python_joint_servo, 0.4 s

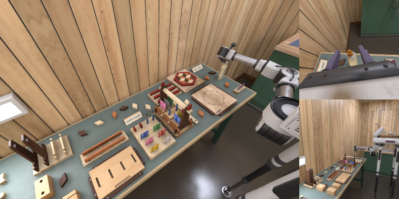R joints 78 92 -89 88 -143 87 87, 753 -495 195, 19 -80 -57, -97 -24 1, 58. Torso joints 675. Base. Camera 258 570 809, 58 -37 -72, -57 -82 -4
arm.servo_j([1.360, 1.606, -1.561, 1.532, -2.494, 1.525, 1.517])
arm.gripper.move(0.058)
torso.move(0.675)
base.move(0.000, 0.000, 0.000)

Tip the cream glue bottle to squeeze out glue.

arm.servo_j([1.358, 1.550, -1.612, 1.533, -2.551, 1.497, 1.562])
